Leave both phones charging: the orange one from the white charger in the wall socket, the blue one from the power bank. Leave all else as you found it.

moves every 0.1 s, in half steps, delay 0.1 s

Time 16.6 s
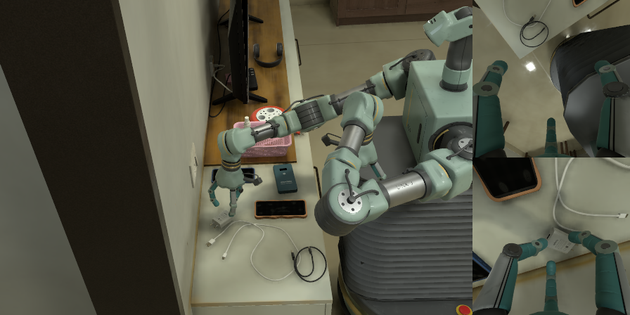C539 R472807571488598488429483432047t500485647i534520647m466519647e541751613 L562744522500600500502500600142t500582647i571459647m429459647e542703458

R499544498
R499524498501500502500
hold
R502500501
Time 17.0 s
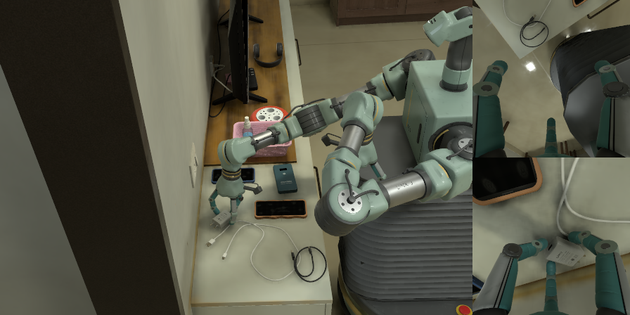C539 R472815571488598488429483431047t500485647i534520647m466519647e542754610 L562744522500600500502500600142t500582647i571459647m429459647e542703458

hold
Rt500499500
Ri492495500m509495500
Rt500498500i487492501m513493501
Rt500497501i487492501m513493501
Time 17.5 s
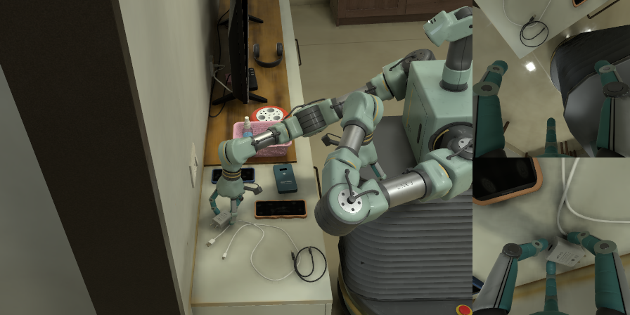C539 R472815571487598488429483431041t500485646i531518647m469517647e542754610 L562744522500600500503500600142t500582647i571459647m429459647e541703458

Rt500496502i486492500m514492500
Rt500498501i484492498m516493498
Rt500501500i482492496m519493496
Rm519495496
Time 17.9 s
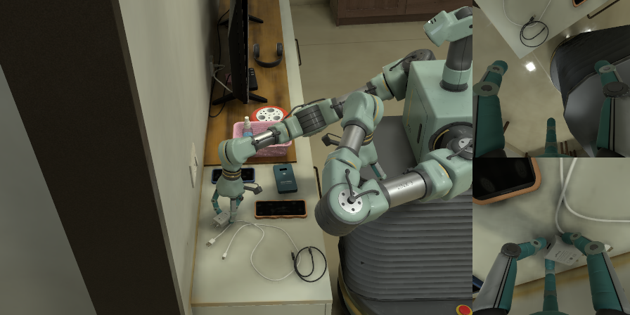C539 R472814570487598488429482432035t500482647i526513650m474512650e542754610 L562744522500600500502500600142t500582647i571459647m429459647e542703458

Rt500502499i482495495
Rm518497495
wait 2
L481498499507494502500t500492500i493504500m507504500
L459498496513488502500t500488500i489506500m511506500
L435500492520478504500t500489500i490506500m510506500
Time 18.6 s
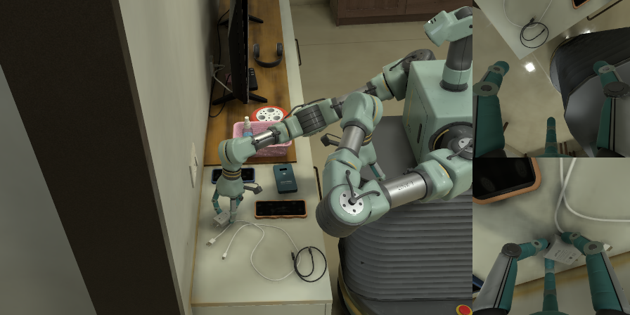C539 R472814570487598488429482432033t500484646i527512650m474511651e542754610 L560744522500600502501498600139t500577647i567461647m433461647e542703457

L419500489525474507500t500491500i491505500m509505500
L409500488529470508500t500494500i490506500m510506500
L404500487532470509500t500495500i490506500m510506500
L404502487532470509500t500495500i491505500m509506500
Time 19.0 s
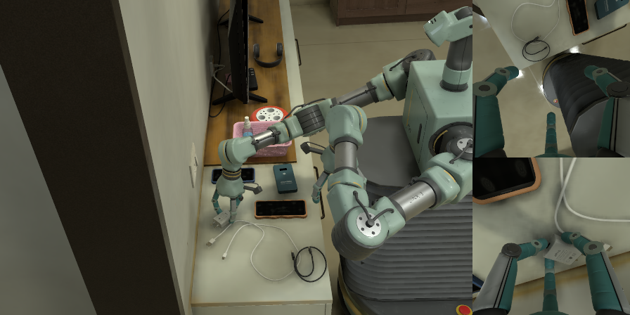C539 R472814570487598488429482432033t500484646i527512650m474511651e542754610 L546745520495598517485482597111t500566647i554469647m446469647e549709446

L404502487530470510500t500493500i490506500m510506500
L404502487529470508500t500492500i490506500m510506500
L403502491531468507500t500492500i490506499m510505499
L404512501531470507500t500492500i490506494m510506494
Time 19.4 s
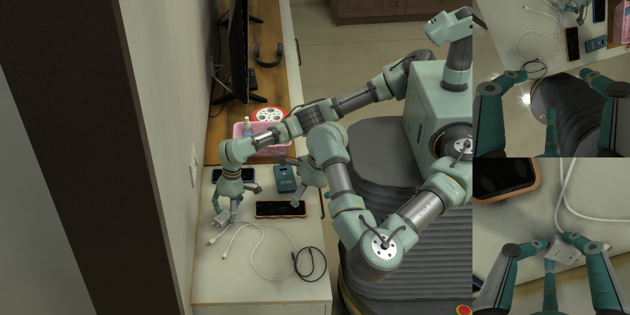C539 R472814570487598488429482432033t500484646i527512650m474511651e542754610 L528745518486593534469463588088t500557647i543475647m457476647e556716438

L407522515533470505500t500491500i490506490m511506490
L408540536532474503500t500491499i489506487m511506487
R505500503 L414552553534476500500t500489495i490506491m510506491
R505478503 L420562566531478499500t500488490i490505495m509505495e479594550
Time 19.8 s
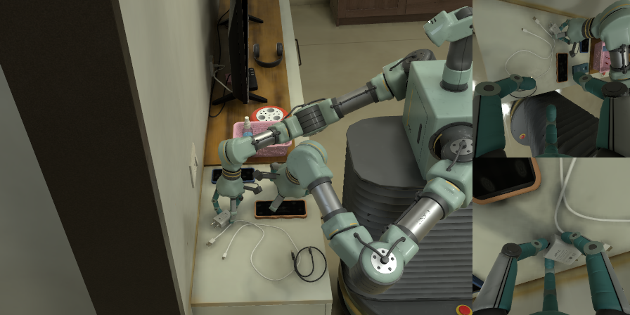C539 R472814570487598488429482432033t500484646i527512650m474511651e542754610 L511750522477584548456447572059t500546646i529483635m471483635e558726437

R505450503501502498500 L425566570530480497500t500488489i491505499m509505499e480596558
R503420503500512500500 L429568576530482497500t500488491i495503500m505503500e483592561
R505406503500524500500 L429568576530482497500t500491495i496503500m505503500
R507408504500536500500 L429568576530482497500t500493498i496502500m504502500
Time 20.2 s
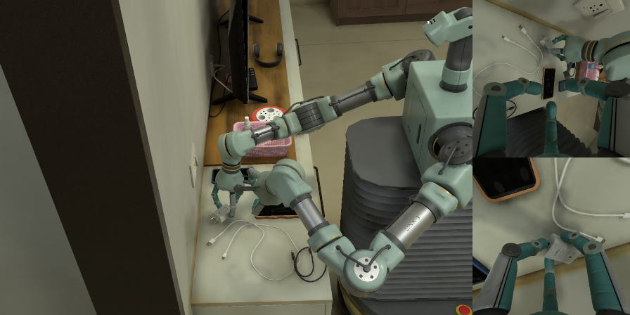C539 R472806571487598489427483434032t500484646i527511650m474511651e541752612 L497762534472575561447436555035t500531634i520488633m480488633e554742446

R508414506500542500500 L428568574530480497500t500495499
R507420508500544500500 L428568574530480497500t500495500
R506422507500546500500 L429566576529482498500t500493500
R508422506500546500500 L430566573529482498500t500495498i496503497m504503497
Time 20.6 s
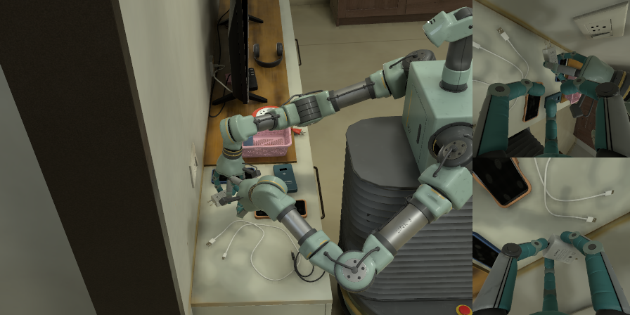C539 R473791572484598492413482455032t500484646i527511650m474511651e539748615 L484774548467563570440429536025t500523633i517490633m483490633e552756459

R508424506500546500500 L435562570527484498500t500497500i500501500m500500499
R508424506500544500500 L446552558523486499500t500499500i501500500m499500500
R506424507500544500500 L459536546518488499500
R506424505500544500500 L476520526
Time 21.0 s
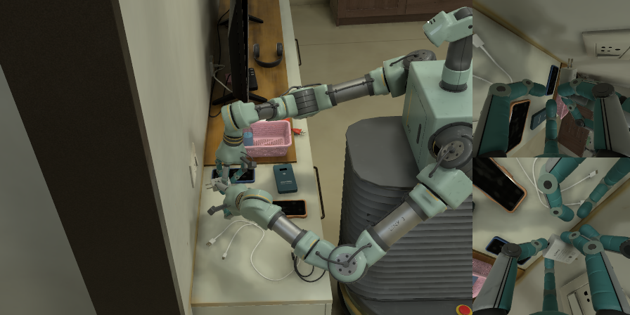C539 R474778573483598497404482480032t500484646i527511650m474511651e537741616 L472785559461553576436425519021t500519633i516491632m484491632e552766474

R502428506501542502500
R485438505501530502500
R472454504500516500500
R473474502 L502496501
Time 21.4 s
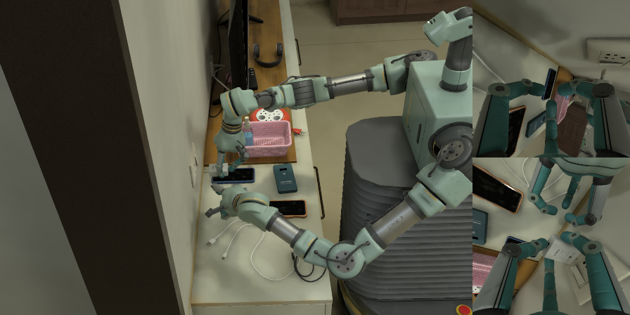C539 R472767574482598501402482502032t500484646i527511650m474511651e535732616 L470787561460550576435425515022t500519633i517491632m483491632e552768478

hold
hold
R502496501
hold
hold
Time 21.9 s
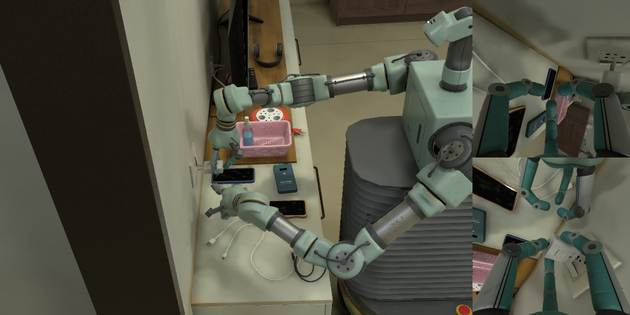C539 R469765574482598501402482503032t500484646i527511650m474511651e534728613 L470787562460550576435425515022t500519633i517491632m483491632e552768478

hold
L502494499
L502492499
hold
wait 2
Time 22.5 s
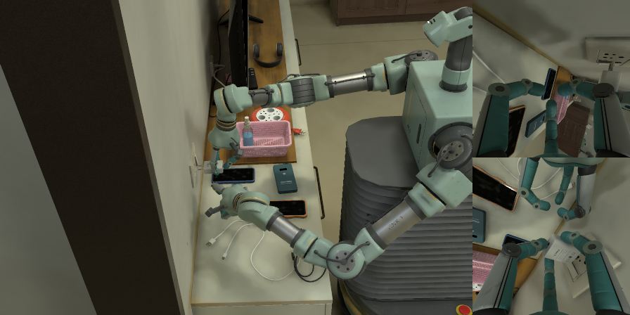C539 R469765574482598501402482503032t500484646i527511650m474511651e534728613 L470786561460550576435425515022t500519633i517491632m483491632e552768478

R497498505499498504500
R490502509500496506500
R493502511
hold
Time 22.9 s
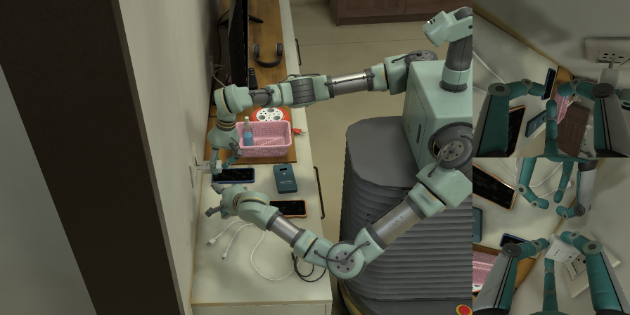C539 R468765575480598501402480502032t500484646i527511650m474511651e534729613 L470786561460550576435425515022t500519633i517491632m483491632e552768478

hold
R502496499
hold
hold
R498496501
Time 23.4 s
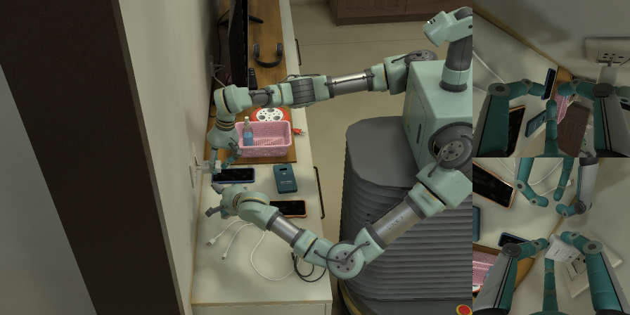C539 R468766575480598501402480501032t500484646i527511650m474511651e534729614 L470786561460550576435425515022t500519633i517491632m483491632e552768478

R492496500
R487496500
R487496500
R492496500
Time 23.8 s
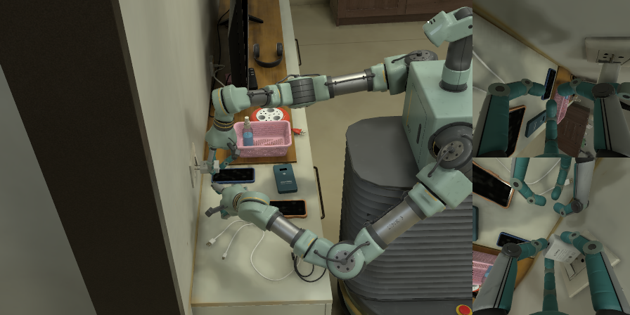C539 R466766575480598501402480501032t500484646i527511650m474511651e534728612 L470786561460550576435425515022t500519633i517491632m483491632e552768478

hold
hold
hold
R494496502
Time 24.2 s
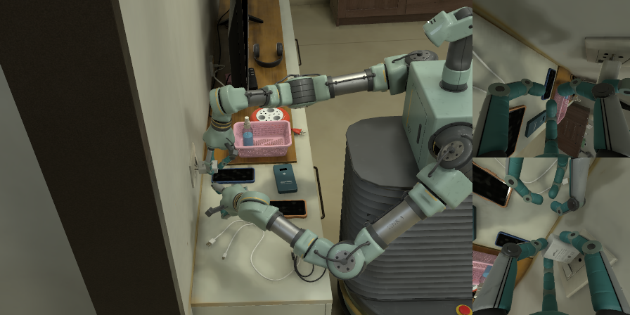C539 R465765575480598501402480501032t500484646i526509650m474509650e534727611 L470786561460550576435425515022t500519633i517491632m483491632e552768478

R488496502
R482496501
R478496502t500503500m518501495
R477496501t500504499
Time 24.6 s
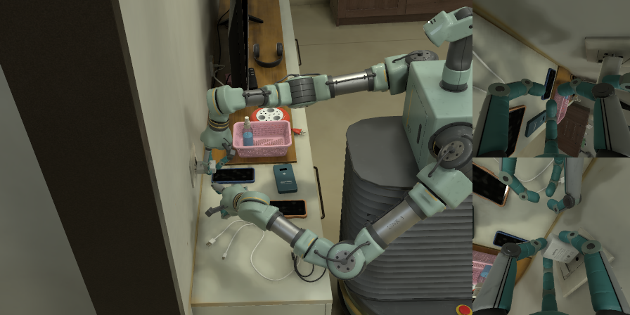C539 R462765575480598501402480501032t500483647i526507650m474507650e534726609 L470786561460550576435425515022t500519633i517491632m483491632e552768478

R478496502t500507499i482502496m518503496
Rt500511497m518506496 L501498502
Rt500516494i482503496m518504496
Rt500519491
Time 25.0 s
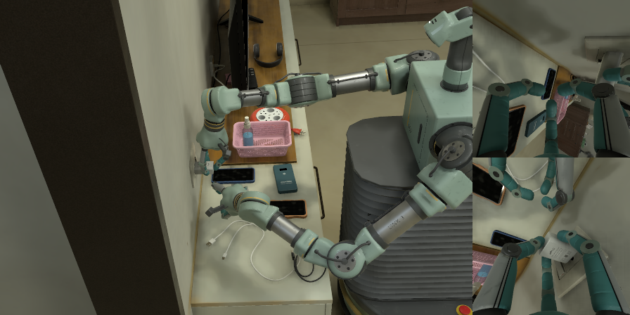C539 R460765575481598501402481501033t500480649i526505650m473505650e533722604 L470786561460550576435425515022t500519633i517491632m483491632e552768478

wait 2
Rt500506496i506505500m494505500
Rt500509495i517510501m483510501
Rt500513493i517510500m483510500
Rt500520491i519510500m481510500
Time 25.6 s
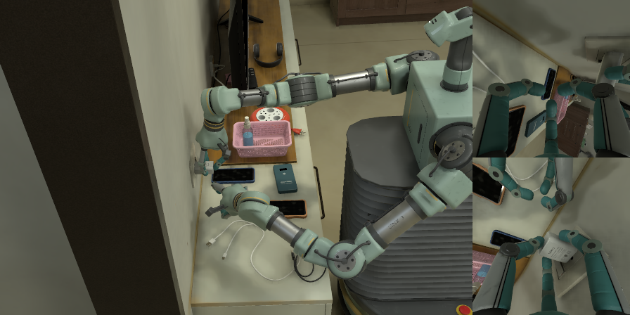C539 R460765575481598501402481501042t500478648i531509650m469509650e533722604 L470786562460550576435425515022t500519633i517491632m483491632e552768478

Rt500526488i508504500m492504500
R497498503t500530485i501500500m499500500
Rt500531484i497498500m503498500
Rt500531484
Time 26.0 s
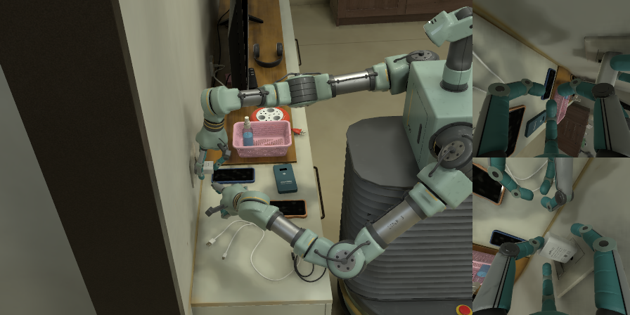C539 R460765575481598501402481501063t500480648i546516651m454517650e533722604 L470786562460550576436425515022t500519633i517491632m483491632e552768478

Rt500531483m502499500
Rt500531483
Rt500531483
hold
Rt500531482
R495496504 L504500499
R507492504t500532481 L517504493494494495500
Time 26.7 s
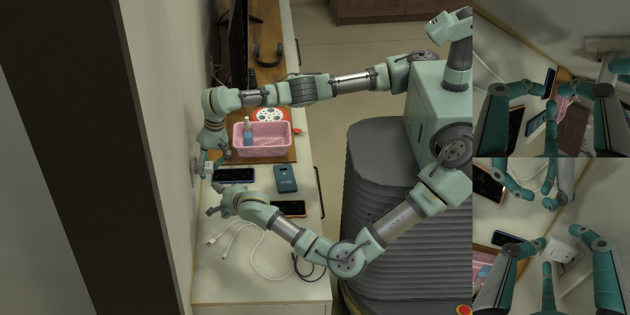C539 R460765575481598501402481501057t500483647i543515651m456515650e533722604 L470786562460550576436425515022t500519633i517491632m483491632e552768478

R522484504 L535510483490490488500
R529460506498500509500 L555514473484484480500
R525436507498500513500t500522485 L571516466478480475500
R519444513499498523500t500512491 L580518461475478472500
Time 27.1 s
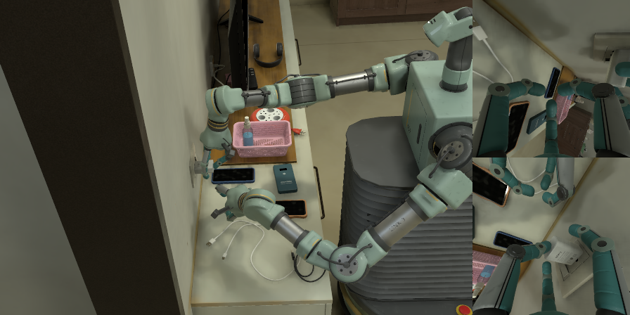C539 R463765575480598501402480501049t500494643i543515651m456515650e533726609 L475788559459556572430430515022t500519633i517491632m483491632e553769474

R514478519498498528500t500491505i499502499m501502499 L584520460475476472500
R513510521500496534500t500479513i498505498m502505498 L582522461474476470500
R511516522498496536500t500480510i498506497m502506497 L582520461474476470500e503488476
R510516520498496536500t500492502i499506498m501506498 L582520461474476470500e498484480
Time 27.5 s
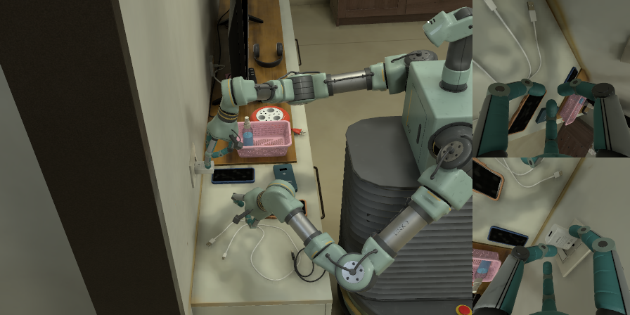C539 R465759577465594500406465500046t500498641i542517650m458517650e535731620 L489793551461573556418445514022t500519633i517491632m483491632e556767466

R511516522498496536500t500499497i500504498m500504498 L582522461474476470500e491472478
R509516522500496535500t500501498 L580522461474476470500e480454475
R508516521500496535500t500495503 L580522461472478471500e474442475
R508516521498494536500m500501500 L580522461472478471500e471438479
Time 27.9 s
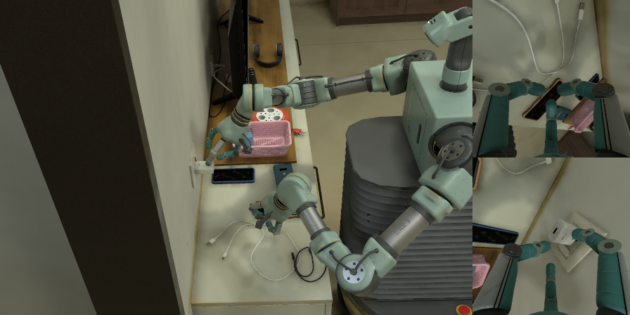C539 R466762581445583498417445498053t500490642i541522647m459522647e540742630 L504797544468587538408463508022t500519633i517491632m483491632e555762462

R508516521498494536500i500501500 L580522459474476470500e475446487
R508518521498494536500 L580522459474476470500e477452494
R508516519500496534500 L580522459474476468500e481464499
R507514517498496530500 L578522462474478470500e484472503
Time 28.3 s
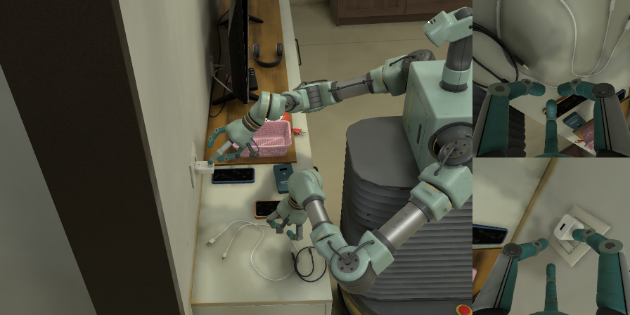C539 R467765584428569495431428496057t500485646i541523647m459523647e547752639 L518802536480596520402480498022t500519633i517491632m483491632e551753458

R506510513499498523500 L575522465477478471500e485476505
L562518471480482477500e489484505
L547512475484486482500e493490504
Ri500499499 L527506486
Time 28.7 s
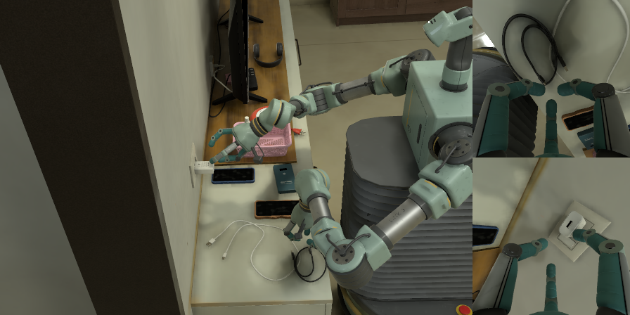C539 R467767587419558494442418495057t500485646i541524647m459523647e552758644 L531806529495600504401496486022t500519633i517491632m483491632e548748458

L513502494
Ri500499500
hold
Ri499499501
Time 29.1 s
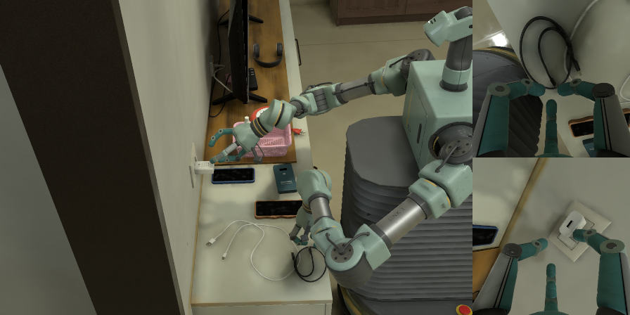C539 R467767587418558494443418496057t500485646i541524646m459523647e552758644 L535807527500600500401500483022t500519633i517491632m483491632e548748459

Ri499498501
hold
R500498500i499498500
hold
Ri499498499
Ri499498498
Ri500498498
hold
R502498499i501499500
Rt500503500i499499501m502499501
Rt500514500i493497506m504498504
Rt500532494i483493509m515491508
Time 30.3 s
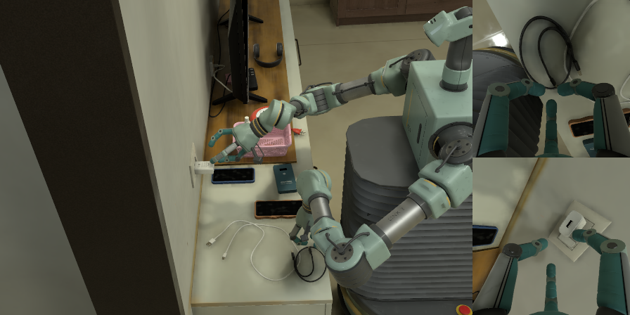C539 R467767587418558494443418496056t500485647i540523646m459523647e552758644 L535807528500600500401500484022t500519633i517491632m483491632e548748459

Rt500539487i477491508m521487507
Rt500532486i477489504m522487504
hold
R499502502502500499500t500507495i486489499
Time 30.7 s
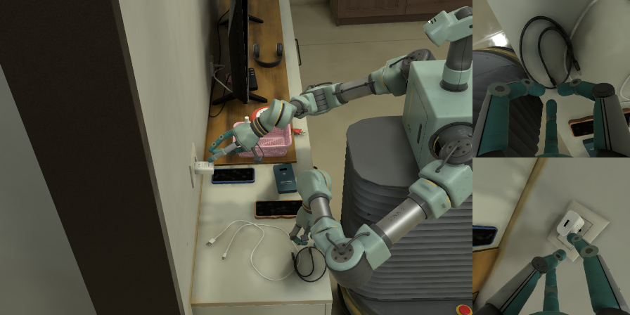C539 R467766586418557493443418496042t500524637i526523656m476513656e552758644 L535807527500600500401500484022t500519633i517491632m483491632e548748459

Rt500501499i496494499m505497499
Rt500493505i494491492m511494491
Rt500479513i496493476m505498476
Rt500474513i501496459m498502460
